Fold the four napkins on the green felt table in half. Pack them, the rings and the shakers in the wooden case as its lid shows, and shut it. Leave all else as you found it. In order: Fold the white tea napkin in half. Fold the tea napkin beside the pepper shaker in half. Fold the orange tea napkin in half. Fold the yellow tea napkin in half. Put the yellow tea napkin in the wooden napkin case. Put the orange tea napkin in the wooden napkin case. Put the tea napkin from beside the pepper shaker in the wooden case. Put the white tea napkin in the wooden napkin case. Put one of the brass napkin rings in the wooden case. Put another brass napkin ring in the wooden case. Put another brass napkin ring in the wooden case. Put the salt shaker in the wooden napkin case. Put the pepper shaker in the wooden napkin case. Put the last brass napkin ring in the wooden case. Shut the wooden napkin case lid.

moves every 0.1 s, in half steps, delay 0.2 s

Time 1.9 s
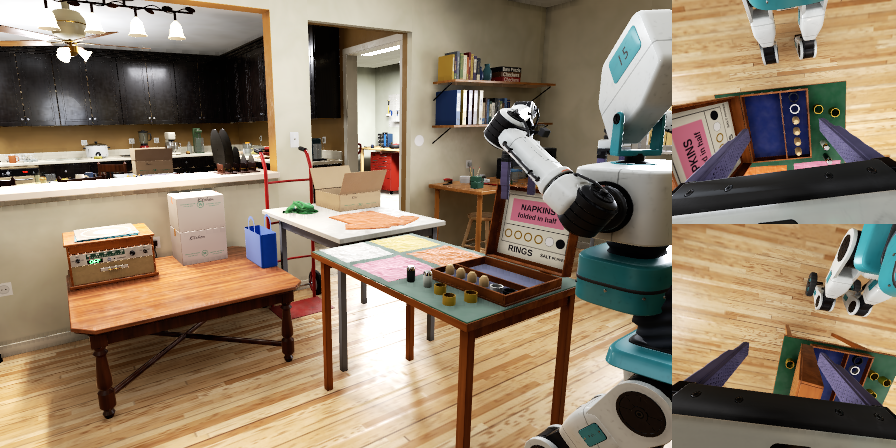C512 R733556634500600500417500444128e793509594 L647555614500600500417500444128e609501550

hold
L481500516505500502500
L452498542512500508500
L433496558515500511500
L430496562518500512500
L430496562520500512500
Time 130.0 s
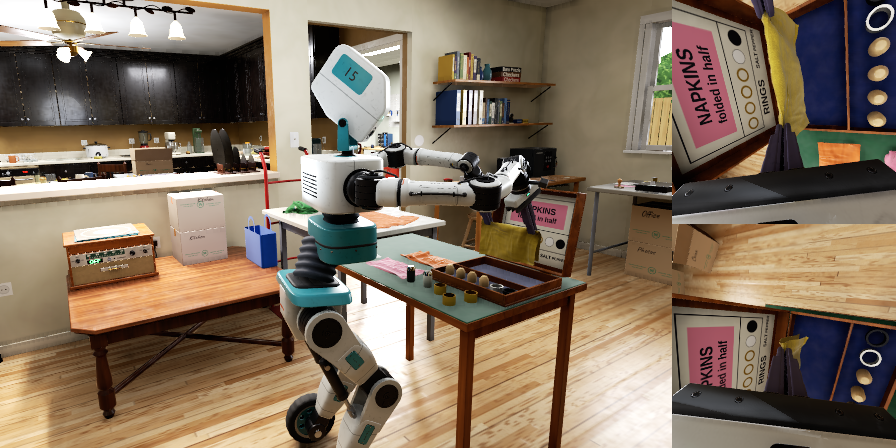C512 R671590633540588525425547454002e600543556 L646590674540588525425547454002e559526704

R525520516 L523520515
R523520515 L525520516
R523520515 L525520516502500499500
R525520514 L523518515
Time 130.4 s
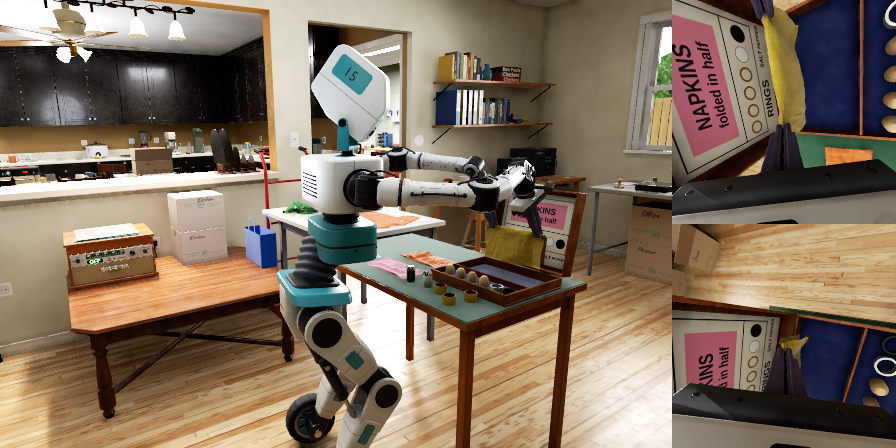C512 R677594637541588525425548454002e601545562 L652594677541588525425548454002e560530701

R523518515 L522518513
R515518511 L516520509
R508518505 L509518507
R505518502 L506518504
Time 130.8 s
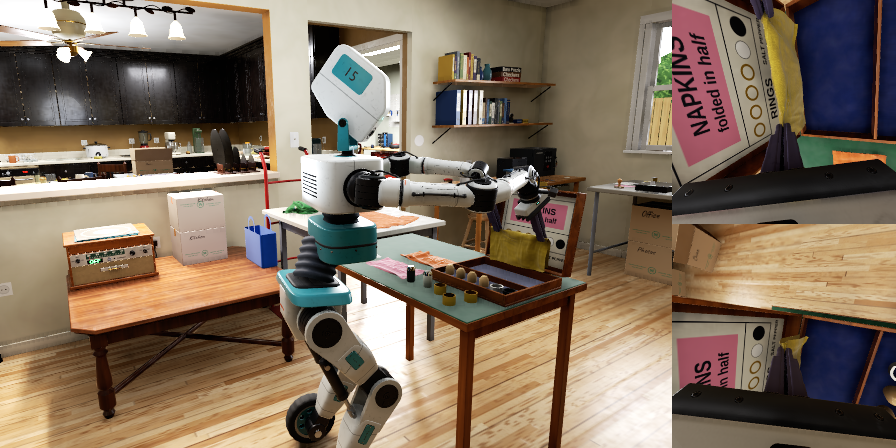C512 R681599640541588525425548454002e601547569 L656599680541588525425548454002e562534696

R505518502 L505518502
R505520502 L505518502
R505518502 L505518502
R503510503 L503512501
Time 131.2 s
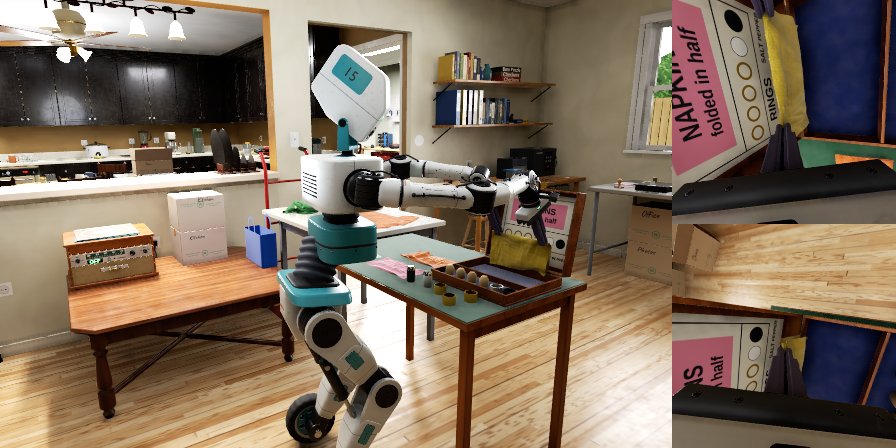C512 R683603641541588525425548454002e601549572 L658603681541588525425548454002e562538694

hold
hold
hold
hold
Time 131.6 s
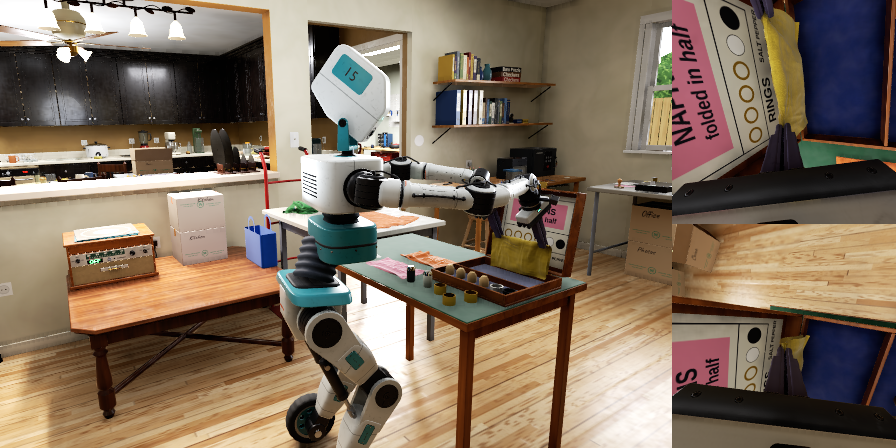C512 R683605641541588525425548454002e601549572 L658605681541588525425548454002e562539694

hold
hold
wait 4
R492514495 L492514495
R483528489501500502500 L483528489498500501500
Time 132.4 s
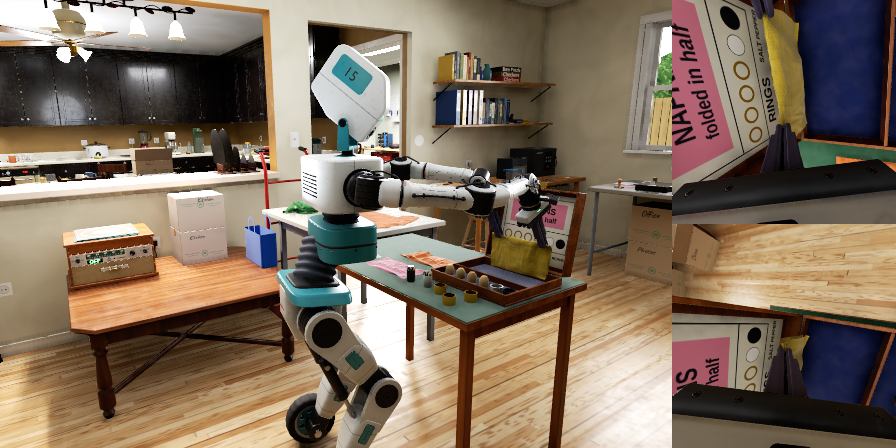C512 R683605641541588525425548454002e601549572 L658605681541588525425548454002e562539694

R477526485 L477526485
R474514482 L473514485
R469510482498500501500 L470510484499500503500
R472510483 L471510481
